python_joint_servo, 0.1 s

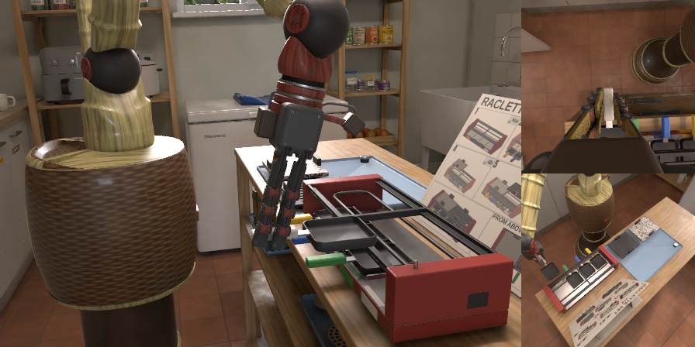R joints 64 25 31 71 -14 61 126, 253 -591 145, -25 2 -97, 4 100 1, 19. Torso joints 251. Camera 113 -1204 408, 20 94 -28, 97 -22 -4
arm.servo_j([1.116, 0.440, 0.546, 1.233, -0.250, 1.061, 2.208])
arm.gripper.move(0.019)
torso.move(0.251)

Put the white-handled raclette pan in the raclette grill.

arm.servo_j([1.141, 0.505, 0.567, 1.205, -0.267, 0.999, 2.195])
arm.gripper.move(0.000)
